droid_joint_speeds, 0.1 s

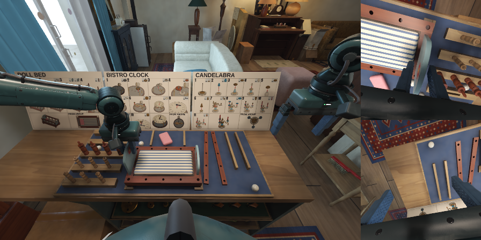R joints 130 67 -123 112 -75 89 -139, 401 -331 265, 0 -1 -100, 2 100 -1, 110. L joints 111 40 -126 110 98 -65 63, 427 185 138, 0 0 -100, 0 100 0, 27. Torso joints 481. Base. Head 0 41. Camera 113 0 557, 75 0 -66, 0 -100 0

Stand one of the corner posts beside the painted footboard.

[0.00, 0.00, 0.00, 0.00, 0.00, 0.00, 0.00, 0.00, 0.00, 0.00, 0.00, 0.00, 0.00, 0.00, 0.00, 0.72, 0.000, 0.000, 0.000, 0.00, 0.00, 0.00]
